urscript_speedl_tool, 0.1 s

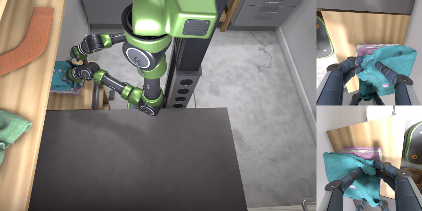R -410 1086 740, -33 94 -10, 94 33 2, 25, tips 0 -22 145, 12 19 146, -12 21 147. L -411 1085 621, -32 94 12, -94 -33 7, 25, tips 0 22 146, 12 -20 146, -12 -21 147. Base. Camera 1186, 6 91 42, 100 -7 0

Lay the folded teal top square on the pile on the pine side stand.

speedl(in_tool([-0.004, -0.013, 0.001, -0.13, -0.01, -0.02]), a=5) # right
rq_move(185) # right
set_thumb([0.000, 0.047, -0.006]) # right
set_index([0.000, -0.018, 0.004]) # right
set_middle([0.000, -0.034, -0.004]) # right
speedl(in_tool([-0.002, 0.021, 0.001, 0.11, -0.02, -0.01]), a=5) # left
rq_move(189) # left
set_thumb([0.000, -0.032, 0.002]) # left
set_index([0.000, 0.040, -0.006]) # left
set_middle([0.000, 0.030, 0.002]) # left
set_base([0.000, 0.000, 0.00])
